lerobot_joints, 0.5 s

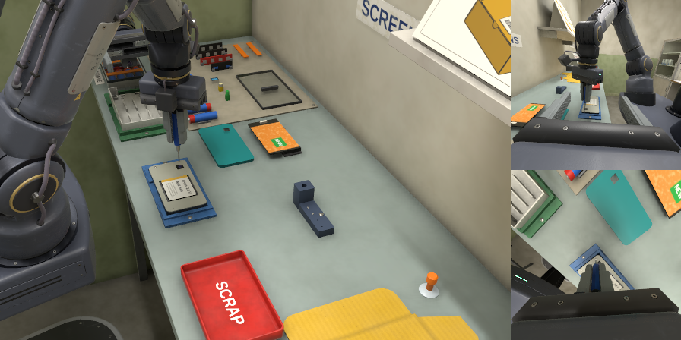R joints -11 29 19 116 -34 52 11, 369 -72 78, 1 0 -100, 68 -73 0, 12. L joints 20 38 1 110 53 89 -148, 371 100 163, -21 -98 0, -98 21 0, 94. Torso joints 500. Base. Camera -14 -908 640, 46 68 -58, 83 -55 1
{"right_j1.pos": -11.0, "right_j2.pos": 28.5, "right_j3.pos": 19.3, "right_j4.pos": 115.7, "right_j5.pos": -34.3, "right_j6.pos": 52.3, "right_j7.pos": 11.0, "right_grip.pos": 11, "left_j1.pos": 20.1, "left_j2.pos": 37.7, "left_j3.pos": 1.4, "left_j4.pos": 109.5, "left_j5.pos": 53.0, "left_j6.pos": 88.7, "left_j7.pos": -148.1, "left_grip.pos": 85, "t1.pos": 499.6, "forward.pos": 0.0, "left.pos": 0.0, "turn_left.pos": 0.0}

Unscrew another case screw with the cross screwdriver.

{"right_j1.pos": 0.4, "right_j2.pos": 31.6, "right_j3.pos": 33.4, "right_j4.pos": 115.7, "right_j5.pos": -41.7, "right_j6.pos": 56.5, "right_j7.pos": -51.3, "right_grip.pos": 0, "left_j1.pos": 20.1, "left_j2.pos": 37.7, "left_j3.pos": 1.4, "left_j4.pos": 109.5, "left_j5.pos": 53.0, "left_j6.pos": 88.7, "left_j7.pos": -148.1, "left_grip.pos": 85, "t1.pos": 499.4, "forward.pos": -0.1, "left.pos": -0.1, "turn_left.pos": 0.0}
